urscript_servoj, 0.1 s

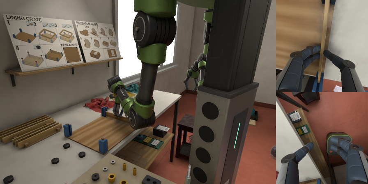R joints 51 -3 136 34 -105 141, 338 -447 175, 0 0 -100, -100 -9 0, 44, tips 0 -31 146, 12 30 146, -12 30 146. L joints -12 5 104 27 -91 126, 494 99 48, -4 13 -99, 33 -93 -13, 7, tips 0 12 144, 12 -12 146, -12 -12 146. Torso joints 609. Base. Camera -393 680 553, 73 -61 -31, -63 -77 2
servoj([0.8960, -0.0498, 2.3655, 0.5875, -1.8279, 2.4542]) # right
rq_move(167) # right
set_thumb([0.000, -0.031, 0.146]) # right
set_index([0.012, 0.030, 0.146]) # right
set_middle([-0.012, 0.030, 0.146]) # right
servoj([-0.2068, 0.0900, 1.8199, 0.4724, -1.5869, 2.2006]) # left
rq_move(241) # left
set_thumb([0.000, 0.012, 0.144]) # left
set_index([0.012, -0.012, 0.146]) # left
set_middle([-0.012, -0.012, 0.146]) # left
set_torso([0.609])
set_base([0.000, 0.000, 0.0000])

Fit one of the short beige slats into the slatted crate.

rq_move(166) # right
set_index([0.012, 0.030, 0.147]) # right
set_middle([-0.012, 0.030, 0.147]) # right
servoj([-0.1890, 0.1111, 1.8888, 0.4717, -1.6646, 2.2488]) # left
rq_move(243) # left
